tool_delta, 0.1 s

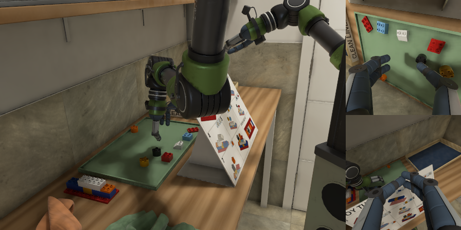R 184 173 1011, -58 56 60, 75 6 66, 0, tips 0 -4 145, 12 4 146, -12 5 146. L -60 445 958, 5 91 41, -29 40 -87, 56, tips 0 37 145, 12 -36 147, -12 -36 147. Base. Camera 544, -2 38 93, 100 4 0

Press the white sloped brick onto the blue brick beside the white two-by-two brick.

R500501502500500500500t500501500i500500500m500499500 L513475538481509501499t500500500i500500500m500500500
